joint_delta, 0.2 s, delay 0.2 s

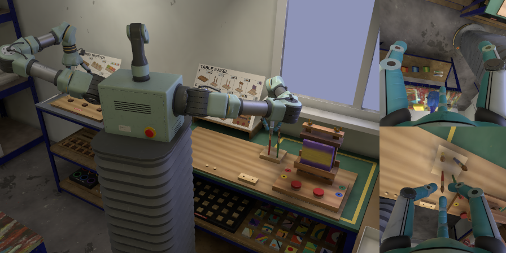R joints 63 64 -67 89 -135 106 -77, 482 -449 184, 0 0 -100, -40 -92 0, 26, tips 0 -21 147, 18 10 147, -18 10 147. L joints 38 113 -19 126 -102 117 -75, 243 460 441, 0 0 -100, 48 -88 0, 142, tips 0 82 147, 71 -41 147, -71 -41 147. Torso joints 469. Base. Camera -1136 -600 1131, 81 29 -50, 32 -95 -3

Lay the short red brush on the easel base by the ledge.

R456485504477503446517501t500500500i501501500m500501500 B500500500
